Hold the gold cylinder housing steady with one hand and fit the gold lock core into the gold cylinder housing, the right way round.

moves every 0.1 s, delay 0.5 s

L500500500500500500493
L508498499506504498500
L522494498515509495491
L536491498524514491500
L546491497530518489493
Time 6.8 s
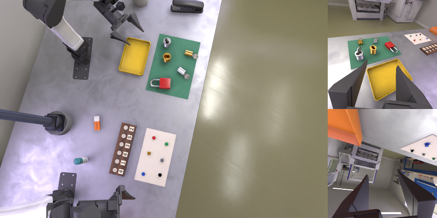C582 R475727194588546496485536592075 L471729360568545442432508427075

L550492495533520489500
L551494494535522488493
L551497494535522488500
L551501494536522488500
L552503493535522488500
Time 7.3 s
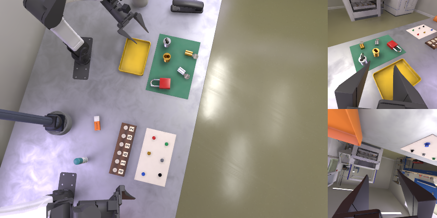C582 R475727194588546496485536592075 L479727359564551443425524438055

L552505493535522488500
L548506494531520489500
L541506495527517491500
L531505496520512493500
L520503497514508495500
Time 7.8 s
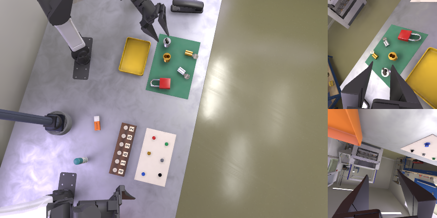C582 R475727194588546496485536592075 L500726357558568455420559486048

L511502498
hold
L503501500
hold
hold
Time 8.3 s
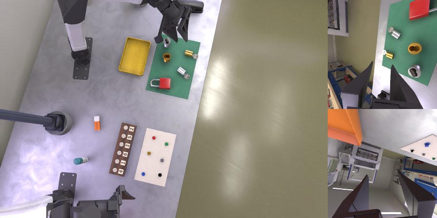C582 R475727194588546496485536592075 L518728355559575470431566530048

R504501517498492497488 L505506500510511496500
R509502534496484494476 L507512499519521492500
R513503549494477491500 L509517499527529489500
R516502557493474489487 L509520499531534487500
R518501563492472487500 L510523499534537487500
R519500565492471486488 L509524498535538487500
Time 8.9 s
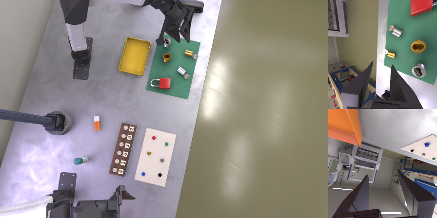C582 R475727195589546497485536592075 L519728355559576472433565535048

R520499566493470486500 L509523498535538487500
R520497566493470485500 L508522498534538487500
R518499565493470486500 L507521498531534488500
R515499562493472486500 L506519498526529490500
R512498554494475488500 L504515498519521494500
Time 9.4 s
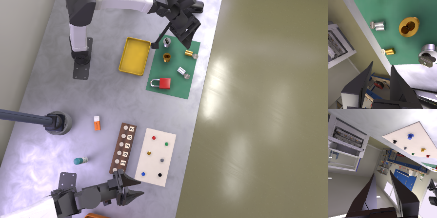C582 R482728217591533525461548579028 L522736354559577477470548583048

R509498546495479490497 L502510498512513496500
R506498532496485493500 L501505499506507498500
R504499520497491495500
R502499510
hold
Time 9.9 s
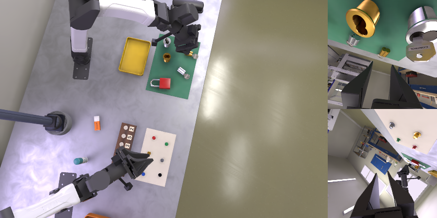C582 R489727244578520559444564552027 L526744354562576482522505597048

hold
hold
hold
L501511498500500501500
L503519496499500501500
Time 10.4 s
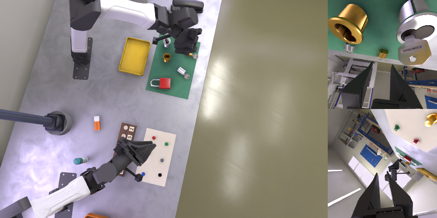C582 R491727254569517571442571539024 L526745354563576482530497595048

L504525496
L503524498
L502518498
L501512498
hold
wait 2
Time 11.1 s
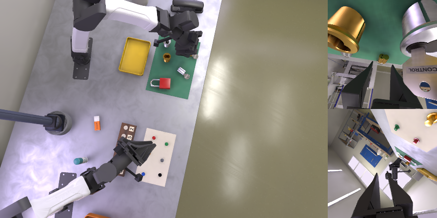C582 R491727254569517571442571539024 L528750353562576482530498595048

L499504498500500501460
L499504498500500501460
L499504499500500501460
L499504499
hold
hold
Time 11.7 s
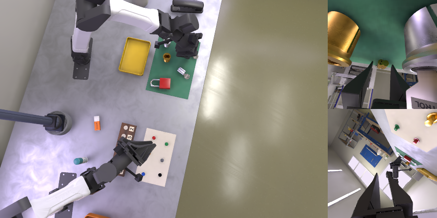C582 R491727254569517571442571539024 L528753353563576482530498595048

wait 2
R505499519498491496500 L497489496498501501500
R508499536496484492500 L493474492496503501500
R512501550494477490500 L483463482492508503500
R513502556493474489500 L475457472487512505500
R514501560493471487500 L466458460482516507500
R514500563493470487500 L458462452478518510500
R514502564493469487500 L453465451476519512500
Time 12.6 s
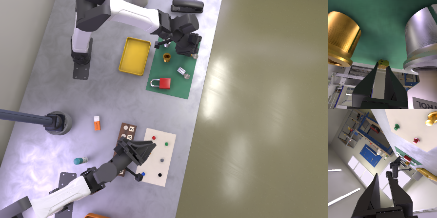C582 R491727256567517572441572537024 L528753353562576481530499595023

R514504564492469487500 L452467451476520512500
R514505562492470487500 L455469455478518511500
R513505560493471488500 L460473462481516509500
R511503552494475489500 L472479473486511506500
R508502542495479491500 L484484483490507503500
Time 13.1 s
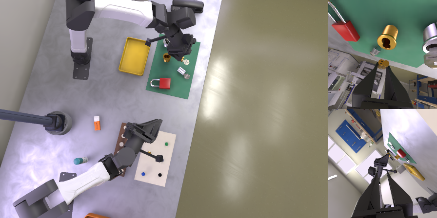C582 R496727279539516591446584508024 L515740340548576456545522587023

R505501529496486494500 L493489490
R502501519498491497500
R500502510499495499500
L500494498
hold
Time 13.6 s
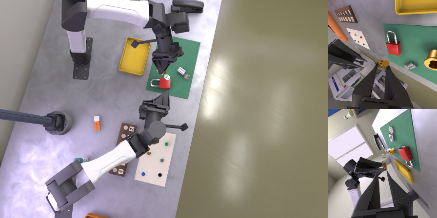C582 R502728305501522598466592480024 L497730323520565426556554563023

hold
hold
R495506506501499502500
R491510511503500504500
R489511514
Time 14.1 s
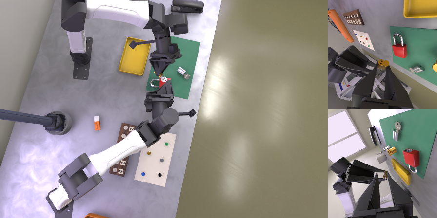C582 R504728312489525596475593473024 L495729321517562424557557559023

R489510514502500503500
R493506511
R496504507
R498504504
hold
hold
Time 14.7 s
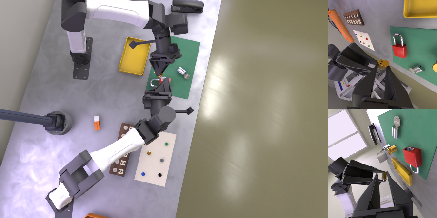C582 R501730316488522597472593475024 L495729321517562424557557559023

R500502501500501500477
hold
hold
hold
hold
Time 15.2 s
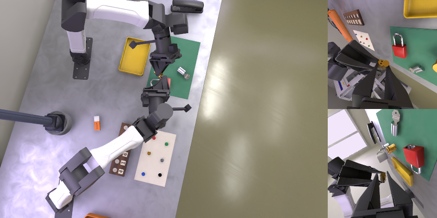C582 R499731318488522597471593476024 L495729321517562424557557559023

hold
L500494497499501499510
R499504500499501502500 L500494499499500499509
R502500496497504512500 L499489509500498498500
R503497491494507524500 L499486519502495497522
R500496490492510535500 L500489528507489494500
R500494489491513540500 L502496531512482491500
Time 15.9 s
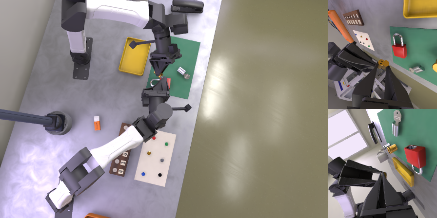C582 R500730318489521597471593476002 L495729321517562424557557559023

R498497489490515543500 L503507530517475488500
R496501488489516545500 L504517529520469485500
R493501488489516546500 L507526532523465482500
R490502488489517546500 L507531531523465482500
R487505487489518546500 L507530528521468483500
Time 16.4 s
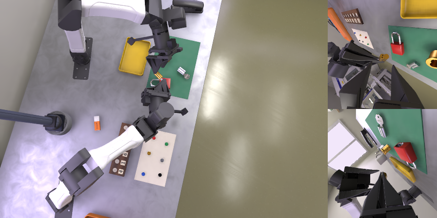C582 R500733316490527596447580472002 L495726326523564427556553564054

R484507486488519546500 L505526523517473486500
R483507486487520547500 L503520517512481490500
R483503487487521546500 L501514510507488494500
R484499489487522545500 L500507505
R484496490487523544500
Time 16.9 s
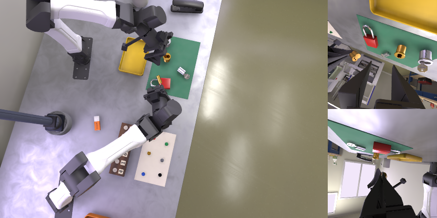C582 R497736310489538592404521480002 L497734339562571467528519594054

R485494491487523544500
R486493491486524544500
R488492492485524543500
R490491494485525542500
R491489496484525542500
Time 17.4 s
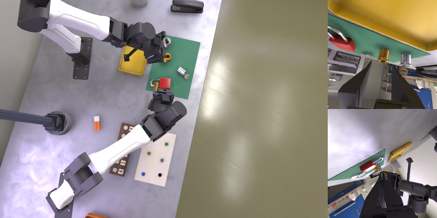C582 R489740304486549586413453513002 L498742346576565498502500600054

R492487497484526542500
R494486497483527541500
R495486496482527540500
R498486497482528540500
R500486497481528540500
